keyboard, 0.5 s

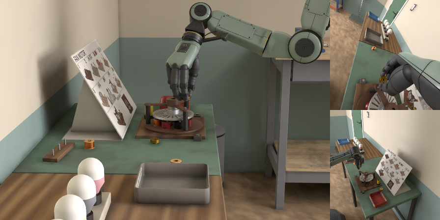R 62 371 1664, 0 100 1, -54 0 -84, 17, tips 20 37 148, 31 74 150, 8 74 150, -13 51 68. Base. Camera 511, 0 25 97, 100 1 0

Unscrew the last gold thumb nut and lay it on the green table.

> d2 f27 s106 q1 x15
